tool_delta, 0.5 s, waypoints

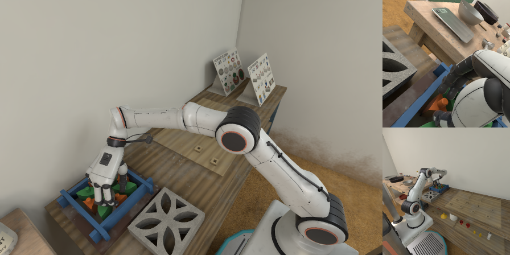R -275 635 385, -2 100 -7, -34 -7 -94, 34, tips 21 39 176, 34 95 177, 9 95 177, -14 59 85, -31 57 77. Base. Camera 736, 0 63 78, 100 -1 0

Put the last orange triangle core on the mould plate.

R500501484500500500506t500496501i500503500m500502500r500498508l501498507
